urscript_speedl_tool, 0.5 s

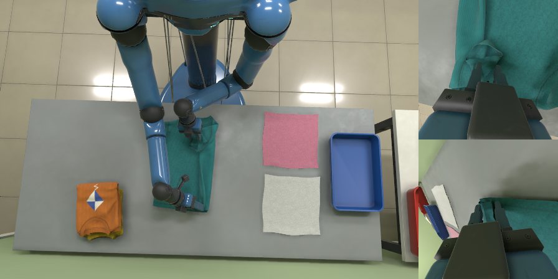R -44 1417 -52, 58 76 -29, -79 62 2, 30. L -57 1414 252, 17 92 -36, -97 21 8, 30. Base. Camera 1452, 1 99 17, 100 -1 0

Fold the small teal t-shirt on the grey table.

speedl(in_tool([0.005, 0.021, -0.032, -0.08, 0.01, -0.02]), a=5) # right
rq_move(173) # right
speedl(in_tool([0.010, 0.022, -0.020, -0.13, 0.05, -0.03]), a=5) # left
rq_move(167) # left
set_base([0.000, 0.000, 0.000])
